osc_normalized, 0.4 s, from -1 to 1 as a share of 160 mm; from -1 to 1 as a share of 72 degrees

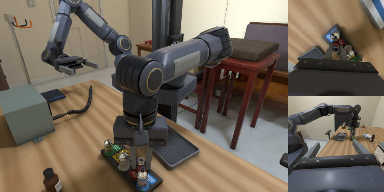R 445 -44 150, -4 100 -7, 100 4 7, 110. L 616 373 35, 0 0 -100, 55 -84 0, 22. Camera 861 565 370, -72 -53 -45, -59 81 -1

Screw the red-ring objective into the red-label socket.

[0.000, 0.000, 0.000, 0.000, 0.000, 0.000, -1.00, -0.001, 0.002, 0.001, 0.000, 0.001, -0.276, 0.33]
